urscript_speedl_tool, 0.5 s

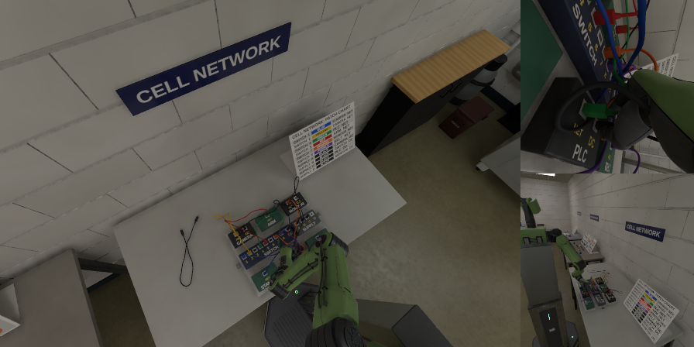R 194 1206 149, 70 67 26, -31 -5 95, 0, tips 11 40 122, 15 59 127, 7 45 63, -10 43 56. Base. Camera 2116, 2 91 42, 100 -2 0

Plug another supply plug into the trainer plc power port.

speedl(in_tool([-0.004, 0.008, -0.007, -0.02, 0.00, -0.01]), a=5)
rq_move(255)
set_thumb([0.000, 0.000, 0.000])
set_index([0.000, 0.000, 0.000])
set_middle([0.000, 0.000, 0.000])
set_ring([0.000, 0.000, 0.000])
set_base([0.000, 0.000, 0.000])
